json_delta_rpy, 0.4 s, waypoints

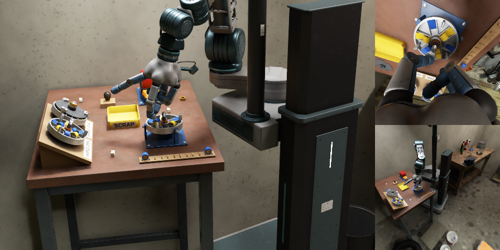R 20 465 103, 12 27 -96, -70 70 10, 25, tips 0 -23 158, -23 0 99, 0 21 158, -126 0 136. Base. Camera -1363 1110 714, 81 -44 -40, -49 -87 -3

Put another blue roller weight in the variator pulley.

{"arm": {"position": {"x": -81.4, "y": 61.7, "z": -36.3}, "rotation": {"roll": 6.1, "pitch": -8.9, "yaw": 17.2}, "thumb": {"thumb_x": 0.0, "thumb_y": 0.4, "thumb_z": 0.0}, "index": {"index_x": 0.0, "index_y": 0.0, "index_z": 0.8}, "middle": {"middle_x": 0.0, "middle_y": 0.0, "middle_z": 0.2}, "ring": {"ring_x": 0.7, "ring_y": 0.0, "ring_z": 0.2}}}
